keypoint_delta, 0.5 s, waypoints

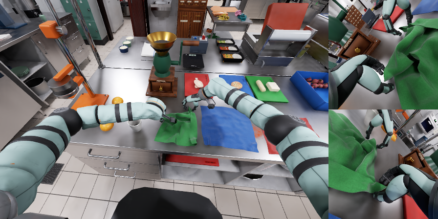R 140 549 467, 0 100 0, -93 0 36, 29, tips 13 18 104, 18 60 105, 4 60 105. L -13 548 406, 0 100 -1, -19 -1 -98, 35, tips 13 -16 104, 18 -63 105, 3 -63 105. Base. Head 6 46. Camera 1423, -1 77 64, 100 1 0

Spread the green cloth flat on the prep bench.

R500500500485500505515500495t500507500i500491500m500490500 L500500499503501518497500486t500493500i500510500m500510500 B500500500 E505498
